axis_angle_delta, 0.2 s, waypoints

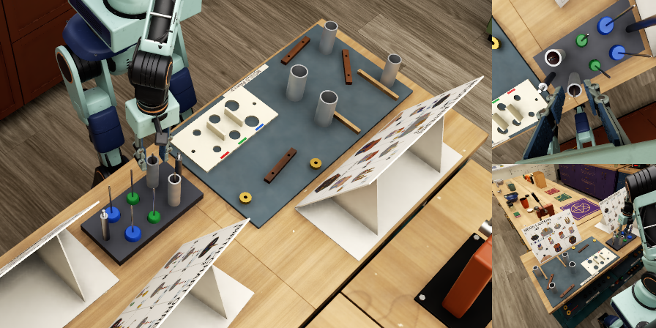R 442 -225 125, 0 0 -100, -12 -99 0, 40. Base. Camera 1296 -801 1539, -41 42 -81, 62 78 9

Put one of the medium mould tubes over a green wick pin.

position: -0.2 1.4 4.0; rotation: 0.25 -0.43 0.87 0.4; gripper: 5.1
base: 0.0 0.0 0.0
